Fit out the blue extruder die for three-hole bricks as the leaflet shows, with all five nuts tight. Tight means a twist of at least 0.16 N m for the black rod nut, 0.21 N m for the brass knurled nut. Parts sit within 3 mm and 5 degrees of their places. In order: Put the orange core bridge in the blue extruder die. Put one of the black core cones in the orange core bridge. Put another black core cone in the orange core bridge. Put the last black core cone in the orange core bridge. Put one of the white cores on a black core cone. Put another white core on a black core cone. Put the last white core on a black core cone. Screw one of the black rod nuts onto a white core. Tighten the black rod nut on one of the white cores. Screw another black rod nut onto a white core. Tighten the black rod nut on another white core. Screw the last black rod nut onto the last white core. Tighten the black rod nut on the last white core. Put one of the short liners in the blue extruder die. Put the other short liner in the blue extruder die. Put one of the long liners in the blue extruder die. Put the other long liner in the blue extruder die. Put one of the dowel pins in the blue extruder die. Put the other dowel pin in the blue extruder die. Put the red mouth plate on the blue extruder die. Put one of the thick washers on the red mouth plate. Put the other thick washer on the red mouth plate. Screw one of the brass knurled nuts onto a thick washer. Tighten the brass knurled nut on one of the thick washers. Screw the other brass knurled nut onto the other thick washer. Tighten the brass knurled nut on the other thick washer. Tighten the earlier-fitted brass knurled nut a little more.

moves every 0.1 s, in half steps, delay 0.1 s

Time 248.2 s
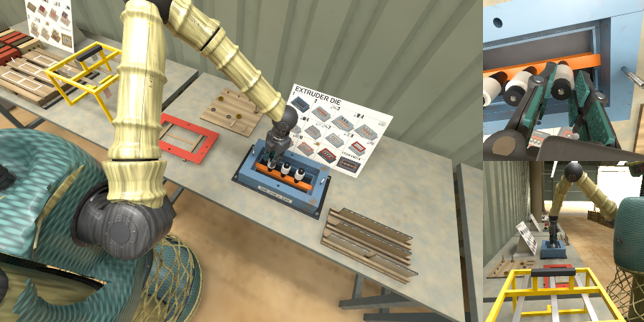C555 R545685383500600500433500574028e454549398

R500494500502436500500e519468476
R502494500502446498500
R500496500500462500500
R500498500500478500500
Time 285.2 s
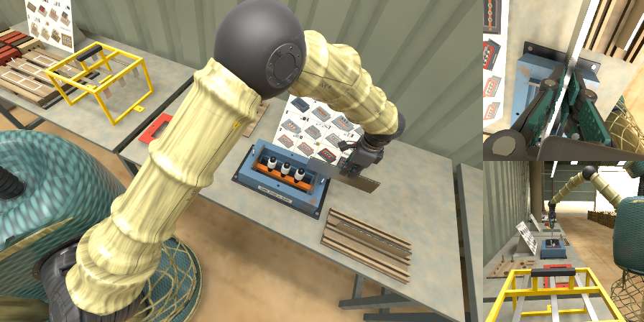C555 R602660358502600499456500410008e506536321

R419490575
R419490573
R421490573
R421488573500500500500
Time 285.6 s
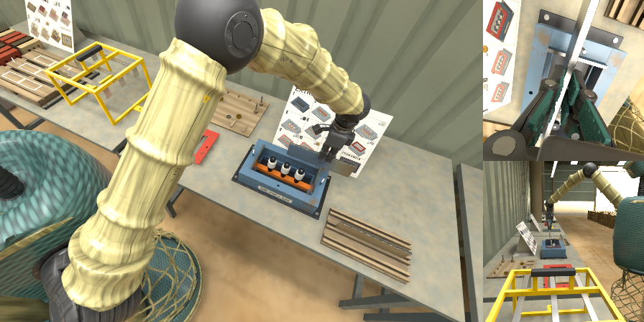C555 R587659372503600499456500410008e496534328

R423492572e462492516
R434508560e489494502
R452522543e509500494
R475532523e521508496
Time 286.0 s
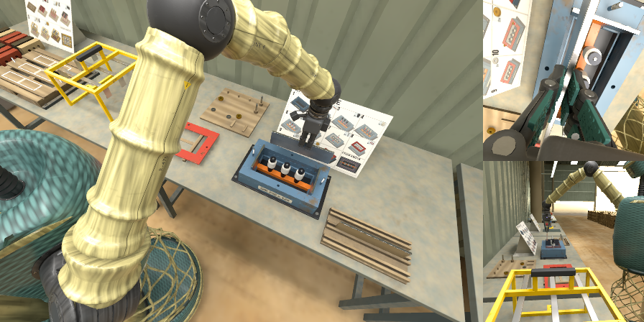C555 R571662387503600498456500410008e488534333

R490532510502500500500e520512502
R495520503e514510503
R496508499e508506502
Re506502499
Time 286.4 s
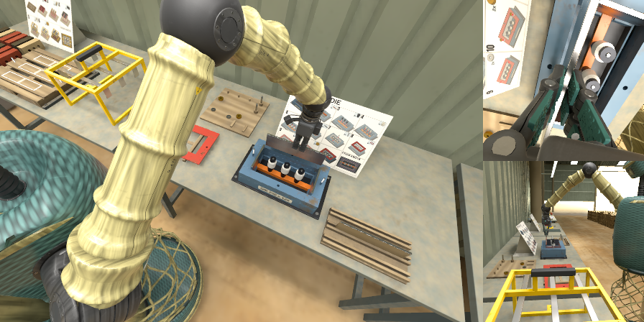C555 R570668389503600498456500410008e490536334

hold
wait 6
R498496500
R498502498
R498504498
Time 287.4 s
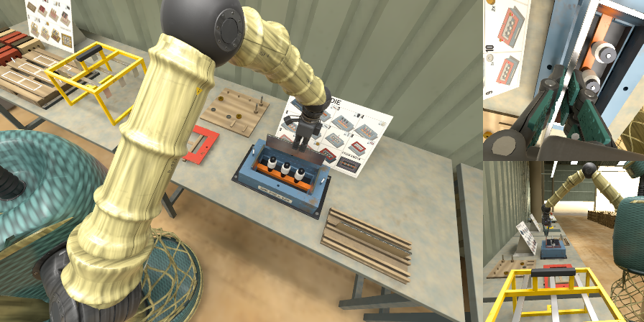C555 R570669389504600499456500410008e491536335

R498502500
R498500500
R496500499
R494498501
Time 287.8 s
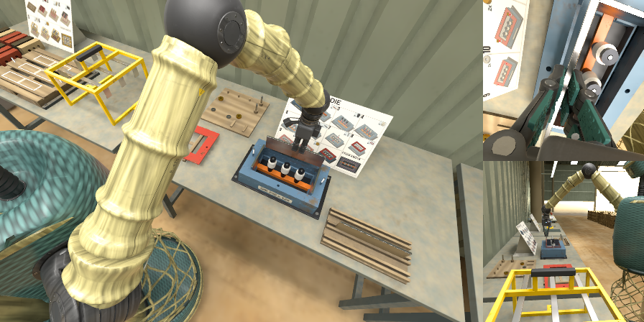C555 R570671388504600498456500410008e492537335

R491496504502500502500
R491494502
R498496500501500504500
R500500498503500507500
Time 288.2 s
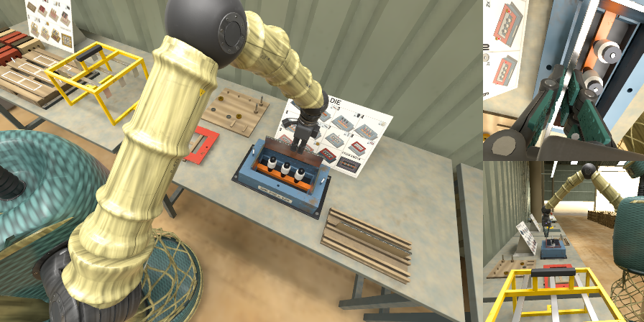C555 R569672389503600499456500410008e491537335

R500504498
R502510500503500505500
R503514503
R503522503
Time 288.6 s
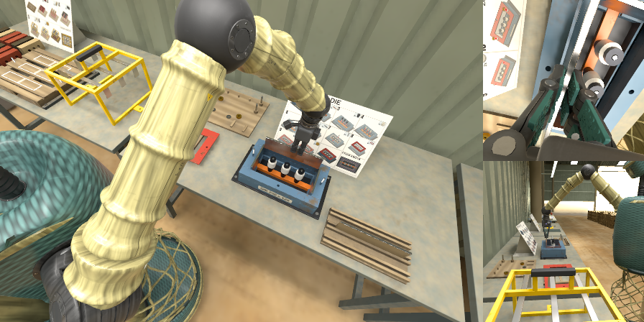C555 R569675389500600500456500410008e495539334

R502526500
R500528500
R498528500
R498528500
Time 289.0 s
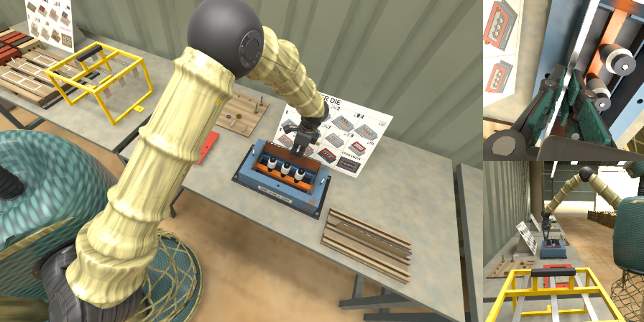C555 R570683389499600500456500410008e499544337

R498528500500500500500
R498518500
R498510500
hold
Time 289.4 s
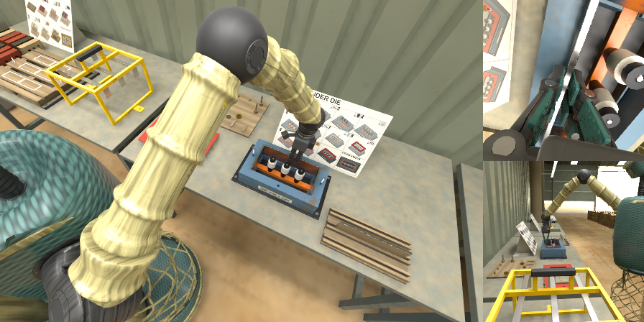C555 R570689389500600500456500410008e501547338

hold
hold
R498504500500500498514
hold
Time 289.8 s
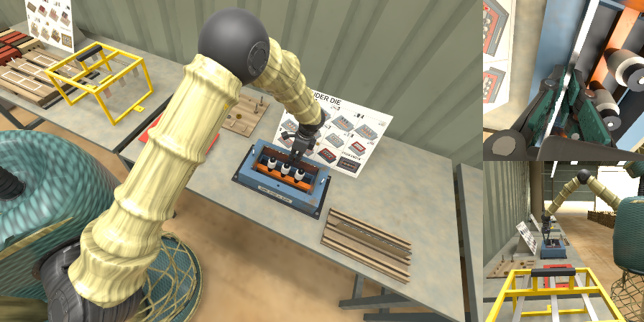C555 R570689389499600501456500410008e502547338

R498502500
hold
R500492500
R500478500
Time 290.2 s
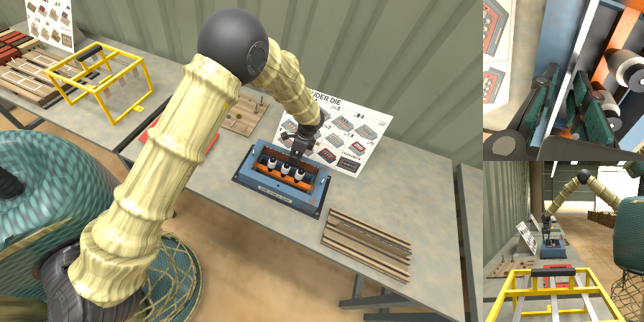C555 R570690389500600501456501410022e501547338

R500454500
R498432500
R504418491
R513422476
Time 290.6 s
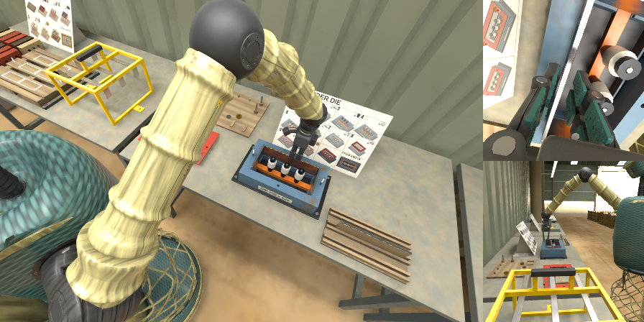C555 R570679389500600501456501410022e497540334

R530442455498500502503
R545474432
R552498417
R556508412500500500500
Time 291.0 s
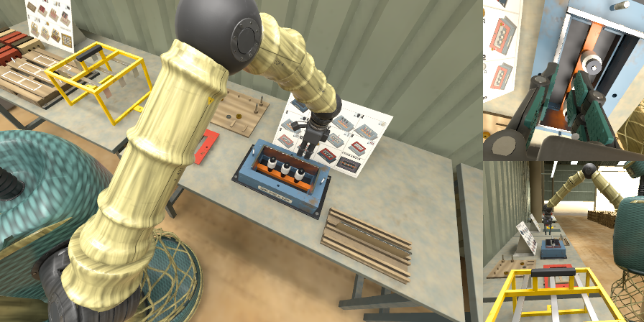C555 R576669380500600500456500410025e498535328

R554508411
R554510411
R556510412500500500504
R556512412
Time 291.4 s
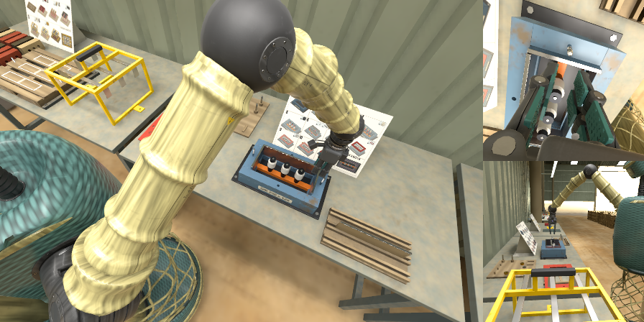C555 R589671359500600500456500410026e510535315

R556512412e546504446
R553514413e544506448
R553514413e543510450
R555516414e541512451
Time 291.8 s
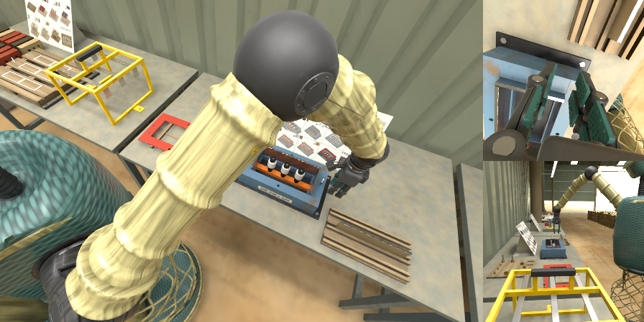C555 R601674340499600501456500410029e520536303

R552516417498500498504e539514453
R550516419e536514455
R544512429500500500505e533514460
R534508446e525512470
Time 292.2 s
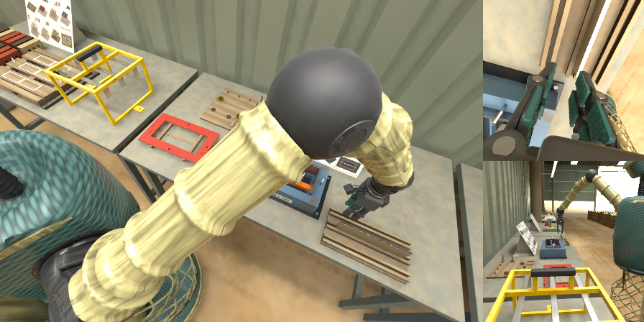C555 R612678322500600500456500410029e528539293

R524506462e517510479
R513504478e509506488
R504500489e503502497
hold
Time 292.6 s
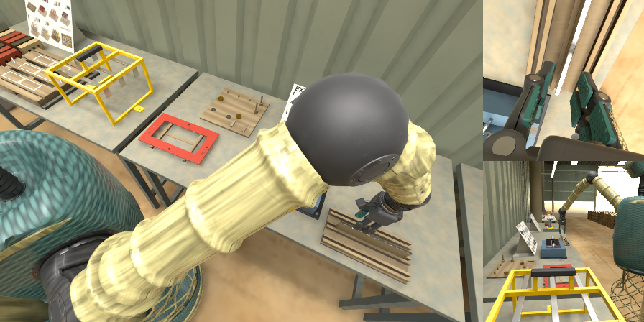C555 R617679314499600501456500410034e531541289

hold
hold
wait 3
R500500502
hold
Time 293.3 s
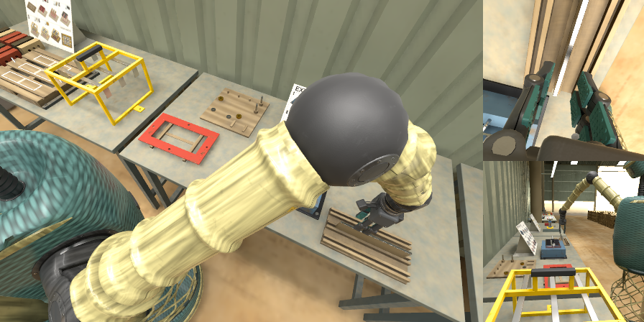C555 R617679314500600500456500410034e531541290

R500500502
hold
hold
R514504493
R532512484
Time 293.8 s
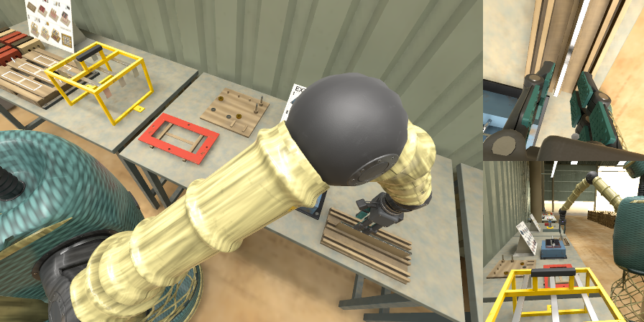C555 R618679314500600500456500410034e532541290

R555522473
R571528466
R571530466
R557532473
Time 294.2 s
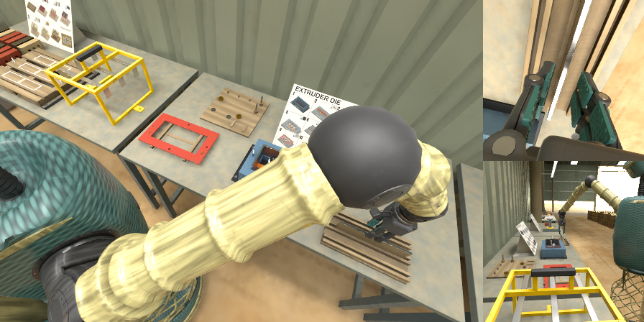C555 R631685307499600500456500410034e541551286

R532538484
R511542496
R500530500
R498516502
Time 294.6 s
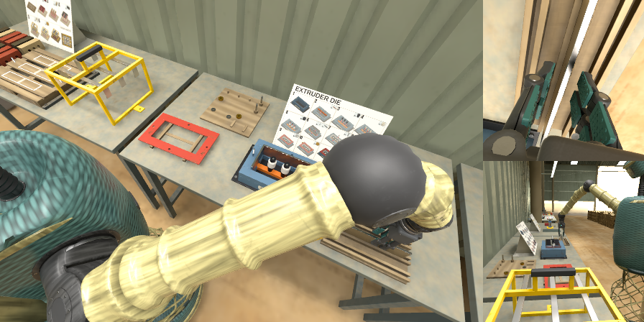C555 R636693305499600500456500410034e546558286

hold
R498500500
hold
R500500500498500498466
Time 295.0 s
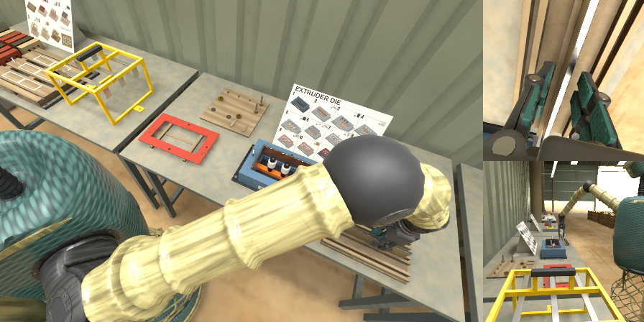C555 R636694305500600500456500410034e546558286

hold
R498498502500500500500
hold
hold
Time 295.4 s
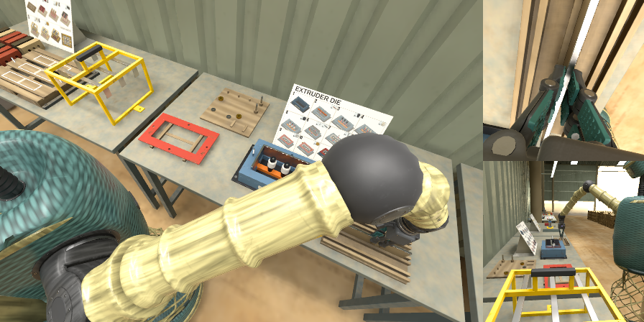C555 R636694305501600500456500410008e546558286

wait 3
R498490502
R498482502
R498474502
R498466502
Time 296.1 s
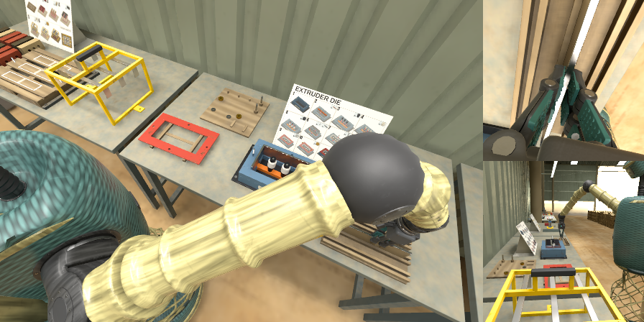C555 R636693305500600500456500410008e545557286

R498460502
R498446502
R498426502
R495404503e473456484
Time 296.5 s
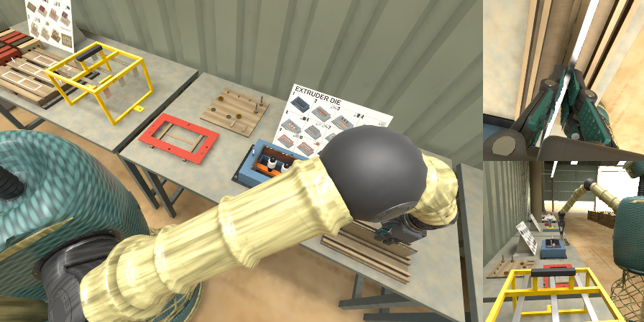C555 R636683305500600500456500410008e542552285

R483392511
R467392522
R443416539
R423444555
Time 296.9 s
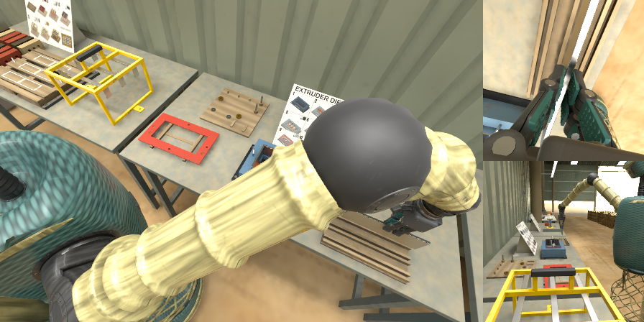C555 R630664310501600500456500410008e531540285

R409468563500500500500
R404478566500500500500
R404484566
R404484566
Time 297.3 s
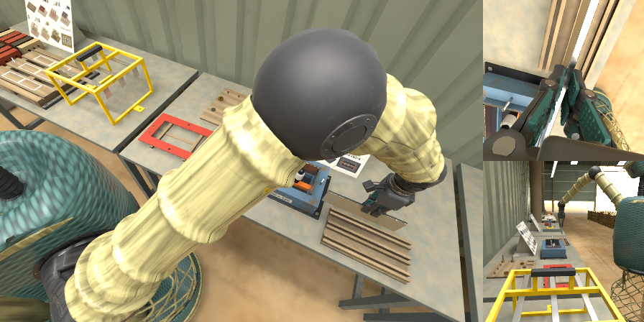C555 R610660323502600500456501410008e517530294

R404488566500500502500
R404488566500500500500
R404490566e439474536
R404488566e440478534
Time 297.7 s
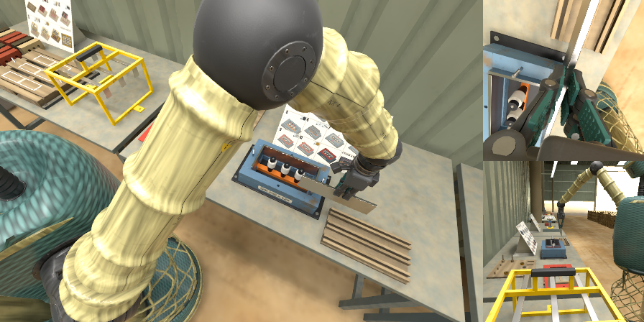C555 R590660337503600500456501410008e503524303

R407488564e440480534
R406490566500498500500e437482536
R404490566e435486535
R407492564500500500500e436490533
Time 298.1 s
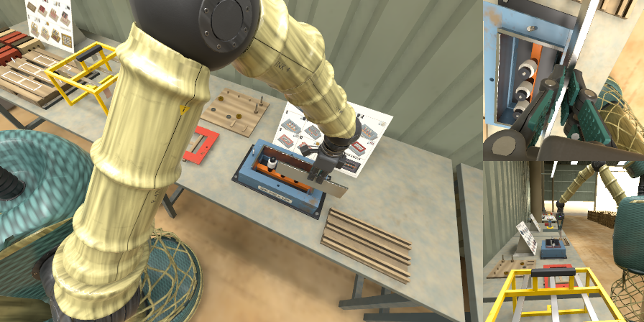C555 R573659349503600499456501410008e493520309

R419502554e450496532
R436518542e471504531
R462532525e497512524
R483536511e515518515
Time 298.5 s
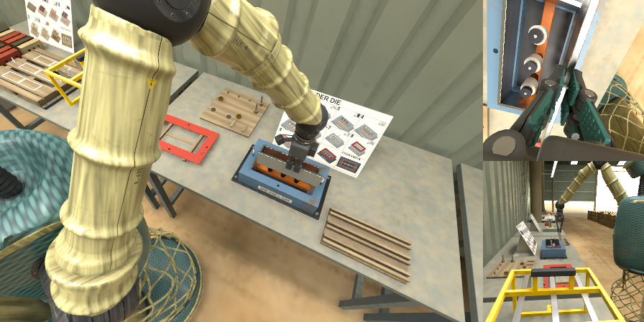C555 R556664361504600499456500410008e481520319

R497524503e519512506
R500510500500500500500e514508503
hold
R496492499
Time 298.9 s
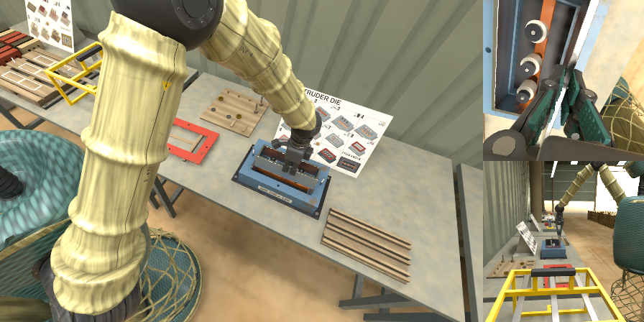C555 R556669361504600498456500410008e484522320

hold
hold
hold
hold
R498498500502500502500
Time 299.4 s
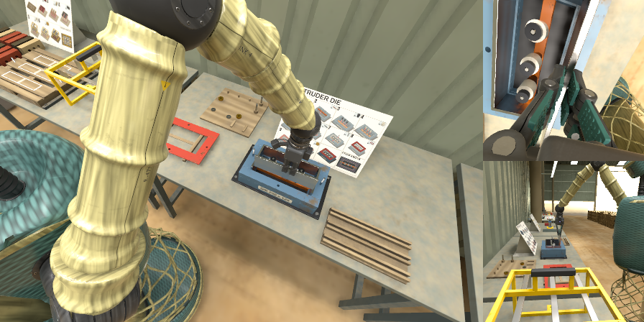C555 R556668361504600498456500410008e483522320

R498504498
R500506498
R500502500
R498500502
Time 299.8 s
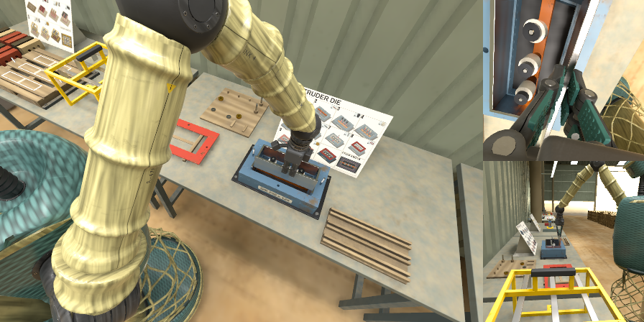C555 R556671361503600499456500410008e485523320

R496500501
R494498501
R491496502
R493496503502500502500
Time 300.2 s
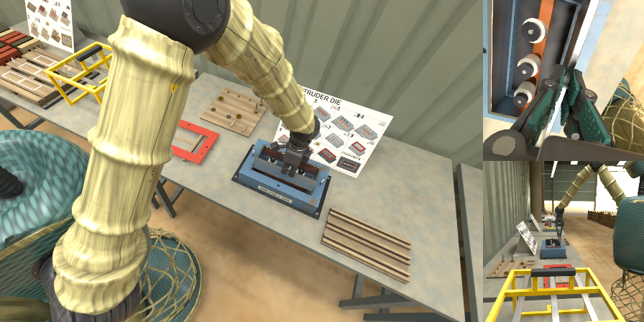C555 R556672361503600499456500410008e485524321

R498498502501500504500
R500500498503500507500
R500504498
R499508496
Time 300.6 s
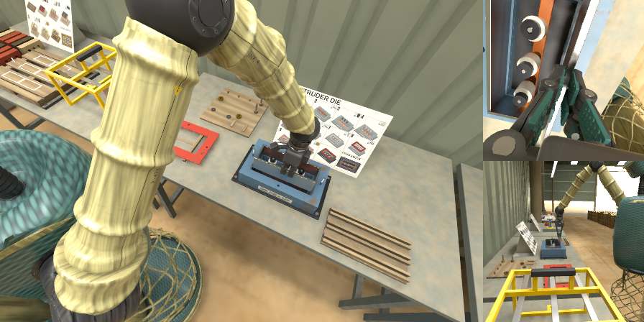C555 R556673361500600500456500410008e489524320

R499514494502500502500
R499522494
R499528496
R498530498
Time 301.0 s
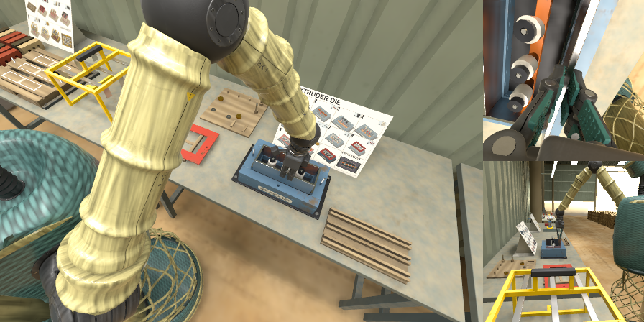C555 R556679360500600500456500410008e493527321

R498528500
R498528500
R498526500
R498520500
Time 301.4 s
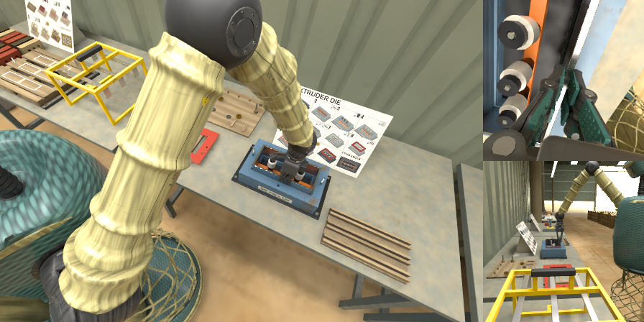C555 R556687360500600500456500410008e497531323

R498510500
R498500500
hold
hold
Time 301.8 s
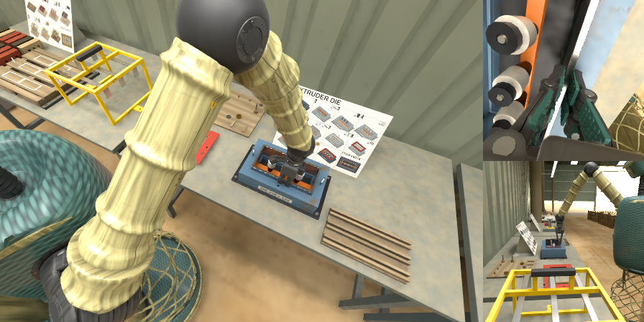C555 R556689360500600501456500410008e498532324

R498504500498500500514
hold
hold
hold
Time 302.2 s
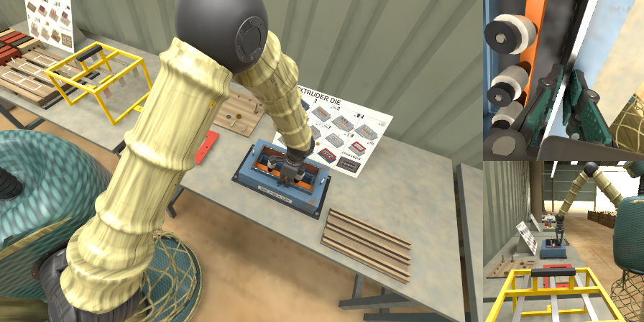C555 R556690360500600500456500410022e498533325

R498490498
R498472500
R498448500
R500422500
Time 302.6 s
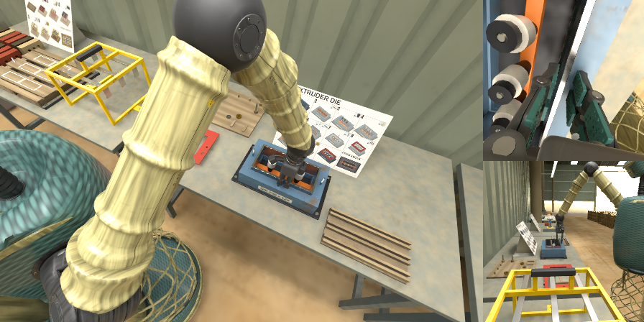C555 R556686360500600500456500410022e495529323

R500416500
R500422500
R500442500
R500464500
